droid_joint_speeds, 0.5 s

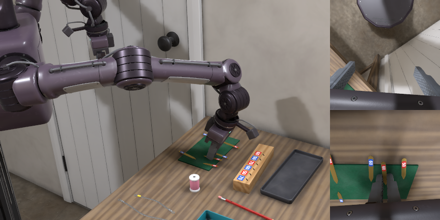R joints 101 19 -132 50 -72 51 -18, 580 -219 19, -25 23 -94, -67 -74 0, 7. L joints 156 19 -112 126 -51 51 -157, 307 20 238, 0 0 -100, 0 100 0, 110. Torso joints 592. Camera 230 -1342 808, 17 86 -47, 97 -23 -7

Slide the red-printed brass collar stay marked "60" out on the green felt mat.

[-0.03, 0.06, 0.07, -0.06, -0.01, -0.03, 0.15, 0.80, 0.00, 0.00, 0.00, 0.00, 0.00, 0.00, 0.00, 0.00, 0.000]
